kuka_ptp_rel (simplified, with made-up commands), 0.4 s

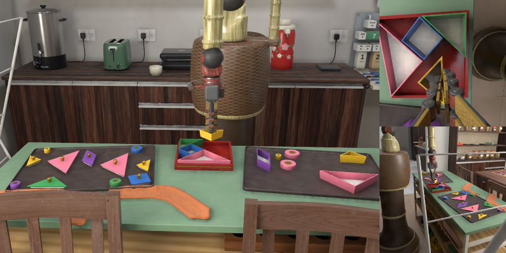R joints -6 27 47 103 -34 -2 -68, 436 47 107, 6 3 -100, -95 -31 -6, 2. Torso joints 450. Base. Camera 1829 483 675, -87 -33 -36, -35 94 0

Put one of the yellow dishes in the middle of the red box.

PTP_REL {A1 3.23, A2 1.79, A3 1.61, A4 -3.16, A5 -1.88, A6 -0.28, A7 -1.35}
GRIP(0.0)
